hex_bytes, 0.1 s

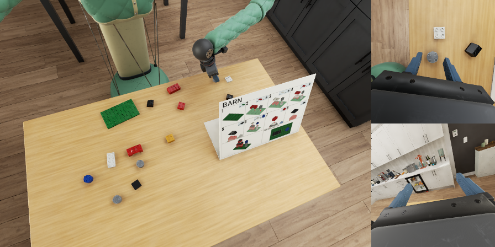R -386 180 215, 52 7 -85, -85 14 -51, 110. L 205 811 637, 45 89 8, 17 0 -98, 54. Camera 857, 6 91 40, 100 -6 0

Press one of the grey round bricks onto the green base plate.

8008008008008008000007F17FE84F80B8038029A6
